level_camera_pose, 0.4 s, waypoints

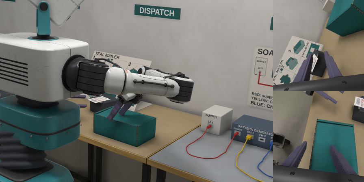R -63 582 1605, -47 82 33, 57 0 82, 74. L -235 588 1796, 84 17 51, 17 82 -55, 36. Base. Camera 1495, 1 28 96, 100 -5 0
R484645651453582533557500582074 L441647699584517551517582445036 B500500500

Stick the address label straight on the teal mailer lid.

R495635653453582533557500582067 L439648709591517538499592461036
